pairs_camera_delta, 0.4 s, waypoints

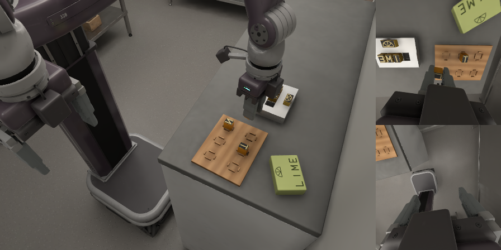R -195 24 424, 5 61 79, -53 69 -49, 94. L 157 -36 642, 5 62 79, -67 61 -43, 21. Camera 577, -5 -61 -79

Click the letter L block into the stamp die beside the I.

R: position x=+1 y=+0 z=+0 rotation rx=-0.1 ry=+0.0 rz=+0.0 | L: position x=+27 y=-24 z=+15 rotation rx=+2.8 ry=+26.2 rz=+33.8 grip=-21
